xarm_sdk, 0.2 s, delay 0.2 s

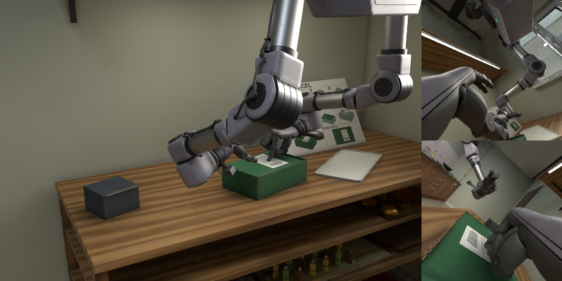R 313 -16 86, 14 58 -80, 5 81 59, 0, tips 21 43 80, 20 45 124, 5 44 74, -11 40 66, -27 37 59. L 210 155 196, -4 -94 -34, -16 34 -92, 85, tips 15 3 124, 25 -97 126, 5 -97 126, -11 -40 66, -27 -38 60. Base. Camera -578 1000 525, 73 -63 -27, -66 -75 -3
right.set_servo_cartesian([313.0, -15.6, 86.0, 143.7, 4.6, 173.1])
right.set_gripper_position(0)
right.move_thumb(21.0, 43.5, 80.4)
right.move_index(20.3, 45.4, 123.8)
right.move_middle(5.0, 43.8, 74.4)
right.move_ring(-11.3, 40.2, 66.0)
right.move_little(-27.0, 37.4, 59.4)
left.set_servo_cartesian([210.1, 154.9, 195.9, -110.3, -9.5, -179.1])
left.set_gripper_position(751)
left.move_thumb(14.9, 2.8, 124.3)
left.move_index(25.1, -97.3, 125.8)
left.move_middle(5.0, -96.7, 125.6)
left.move_ring(-11.3, -40.1, 65.8)
left.move_little(-27.1, -37.8, 59.6)
base.move(0.0, 0.0, 0.0)

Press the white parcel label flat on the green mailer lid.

right.set_servo_cartesian([313.0, -15.3, 82.1, 144.0, 4.5, 173.1])
right.move_thumb(21.7, 44.3, 80.3)
right.move_index(20.2, 46.1, 123.7)
right.move_middle(5.0, 43.7, 74.0)
right.move_ring(-11.1, 39.5, 66.8)
right.move_little(-26.9, 37.4, 59.3)
left.set_servo_cartesian([208.0, 158.9, 197.7, -110.2, -9.5, -179.1])
left.set_gripper_position(850)
left.move_thumb(14.9, 11.8, 123.3)
left.move_index(25.9, -105.9, 124.6)
left.move_middle(5.0, -105.9, 125.6)
left.move_ring(-11.5, -40.3, 65.8)
base.move(0.0, 0.1, 0.0)
